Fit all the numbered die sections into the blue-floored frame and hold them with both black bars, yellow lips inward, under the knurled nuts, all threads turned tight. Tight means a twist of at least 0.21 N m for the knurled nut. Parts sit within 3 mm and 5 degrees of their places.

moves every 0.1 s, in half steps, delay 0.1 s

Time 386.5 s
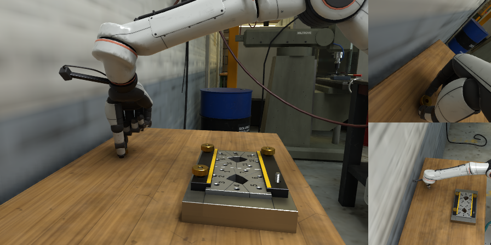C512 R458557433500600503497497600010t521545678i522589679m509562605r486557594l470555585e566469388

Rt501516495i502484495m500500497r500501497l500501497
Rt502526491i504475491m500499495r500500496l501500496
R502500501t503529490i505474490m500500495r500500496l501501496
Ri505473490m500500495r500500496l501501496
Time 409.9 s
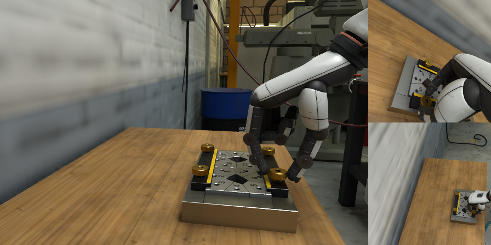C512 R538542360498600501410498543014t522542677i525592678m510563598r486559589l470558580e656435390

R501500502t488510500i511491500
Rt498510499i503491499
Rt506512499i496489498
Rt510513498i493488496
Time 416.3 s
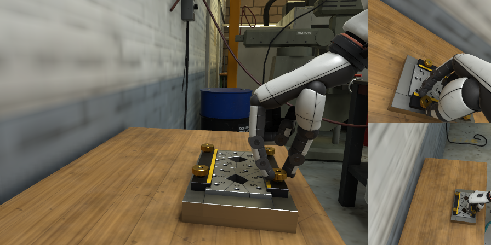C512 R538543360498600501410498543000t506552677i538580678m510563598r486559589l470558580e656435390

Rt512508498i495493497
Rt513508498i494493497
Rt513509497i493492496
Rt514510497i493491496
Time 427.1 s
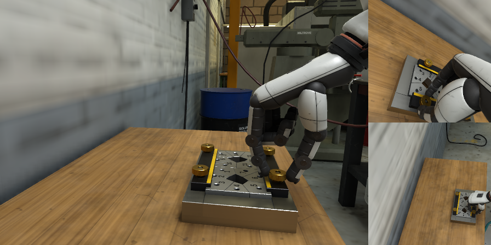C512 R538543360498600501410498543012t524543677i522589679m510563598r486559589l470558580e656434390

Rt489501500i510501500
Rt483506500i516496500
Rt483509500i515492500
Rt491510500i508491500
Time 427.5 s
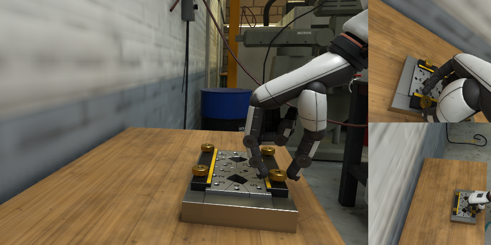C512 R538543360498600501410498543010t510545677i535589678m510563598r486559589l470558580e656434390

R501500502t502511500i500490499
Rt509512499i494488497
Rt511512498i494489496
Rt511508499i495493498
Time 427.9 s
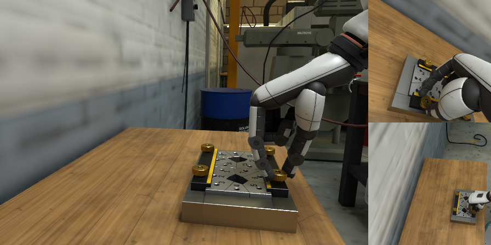C512 R538543360498600501410498543000t506553677i538580678m510563598r486559589l470558580e656434390

Rt512507499i495493498
Rt513507498i494493497
Rt514508497i494493496
Rt515510497i493492496
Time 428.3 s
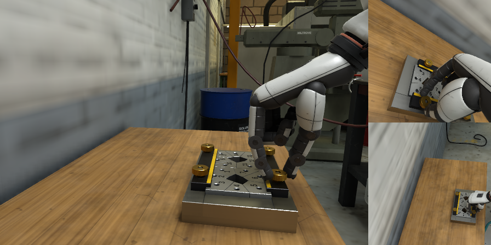C512 R538543360498600501410498543002t509549677i534583678m510563598r486559589l470558580e656434390

Rt515511496i493491496
Rt514513496i493490496
Rt512514496i495488496
Rt510515496
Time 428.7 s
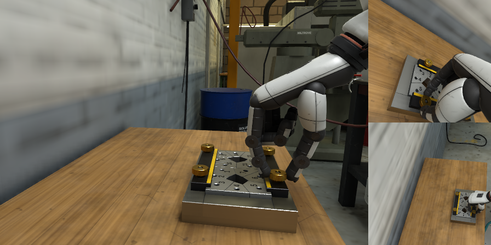C512 R538543360498600501410498543009t519545677i525587678m510563598r486559589l470558580e656434390

Rt505500499i498502500
Rt504497499i499504500
Rt500498500i501504500
Rt492500500i507502500
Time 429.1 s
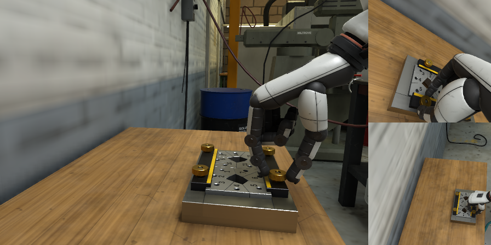C512 R538543360498600501410498543013t525543677i522590678m510563598r486559589l470558580e656434390

Rt484504500i514497500
Rt482508500i516493500
Rt488509500i511491500
Rt498510500i503491499
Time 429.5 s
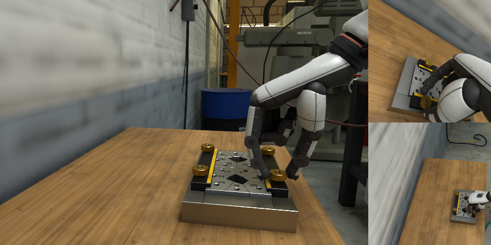C512 R538543360498600501410498543007t506547677i538587678m510563598r486559589l470558580e656434390

Rt506512499i496489498
Rt510513498i494488497
Rt512509498i495491497
Ri495492497
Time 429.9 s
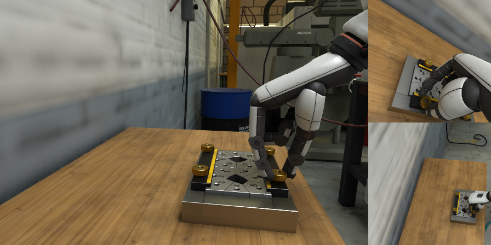C512 R538543360498600501410498543000t506552677i538580679m510563598r486559589l470558580e656434390

Rt512509498i494492496
Rt513509498i493493496
Rt514510497i492492496
Rt515511496i492491496
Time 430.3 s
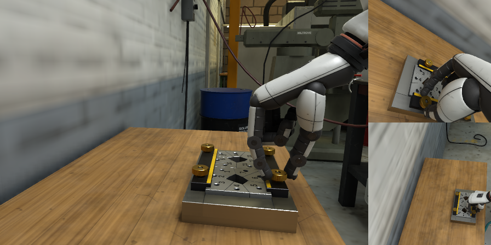C512 R538543360498600501410498543005t510548677i534584678m510563598r486559589l470558580e656434390

Rt514513496i493489496
Rt512514496i495488496
Rt509515496
Rt504501499i498501500
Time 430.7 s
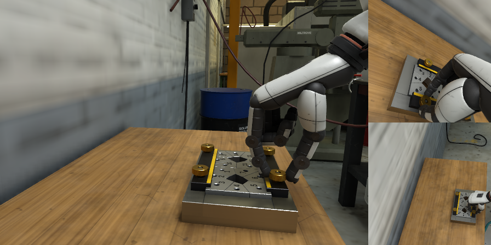C512 R538543360498600501410498543009t522545678i523587678m510563598r486559589l470558580e656434390

Rt502498499i499504500
Rt501497499i499505500
Rt495498500i504503500
Rt487502500i511499500
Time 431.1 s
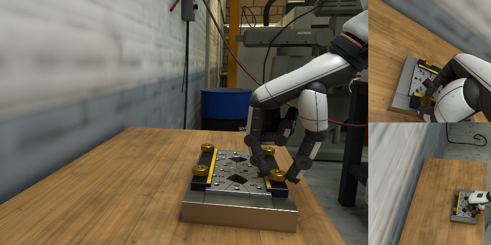C512 R538543360498600501410498543014t524542677i522591678m510563598r486559589l470558580e656434390

Rt482507500i516494500
Rt485509500i515492500
Rt494510499i507491499
Rt503511499i498490498
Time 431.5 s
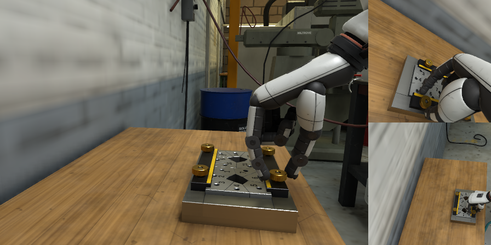C512 R538543360498600501410498543004t505549677i541585679m510563598r486559589l470558580e656434390

Rt509512499i493488497
Rt511509500
Rt511508499i495493497
Rt512508498i495493497
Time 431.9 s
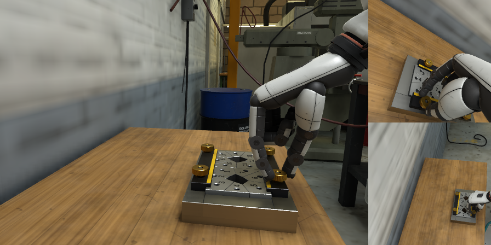C512 R538543360498600501410498543000t506552677i537580678m510563598r486559589l470558580e656434390

Rt513508498i494493497
Rt513509497i493492496
Rt514510497i493492496
Rt514512496i493491496
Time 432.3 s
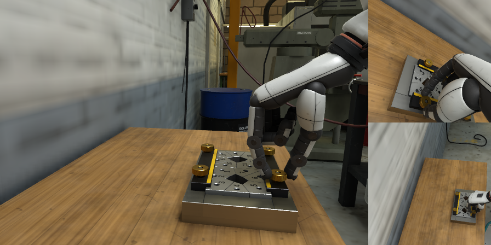C512 R538543360498600501410498543005t512548677i531585678m510563598r486559589l470558580e656434390

Rt513513496i494489496
Rt512514496
Rt507502499i497500500
Rt504499499i498503500
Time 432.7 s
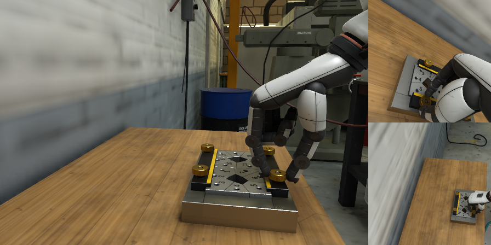C512 R538543360498600501410498543009t521544678i523587678m510563598r486559589l470558580e656434390

Rt503498499i499504500
Rt498498500i502503500
Rt491500500i509501500
Rt483504500i515496500
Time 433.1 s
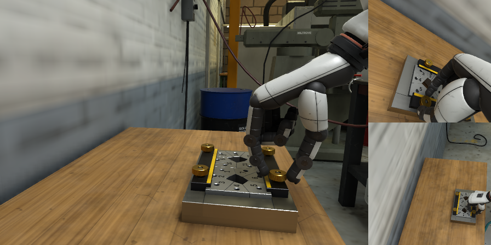C512 R538543360498600501410498543014t523542677i523591678m510563598r486559589l470558580e656434390

Rt483509500i516492500
Rt490510499i510492499
Rt500511499i501491498
Rt508512499i495489497
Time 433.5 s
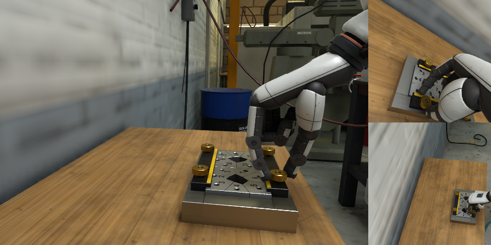C512 R538543360498600501410498543002t505550677i541583678m510563598r486559589l470558580e656434390

R501500502t510513498i493488497
Rt511509499i495492498
Ri495492498
Rt512508498i494492497
